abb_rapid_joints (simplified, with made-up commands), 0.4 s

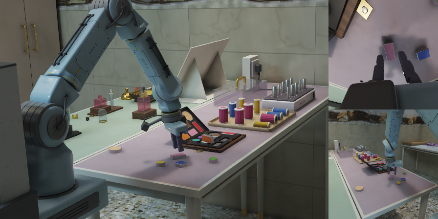R joints 3 43 -10 109 3 26 11, 563 -100 842, 10 -7 -99, -59 -80 0, 32. Torso joints 516. Camera -925 -1009 1375, 82 52 -23, 53 -85 -5
MoveAbsJ [2.8,43.2,-10.0,108.8,2.9,26.2,11.4], v10, fine, tool0;
g_MoveTo 31.6;
Set_torso [516.0];

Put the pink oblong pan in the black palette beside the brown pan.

MoveAbsJ [3.3,44.1,-9.6,109.0,3.4,24.8,11.5], v20, fine, tool0;
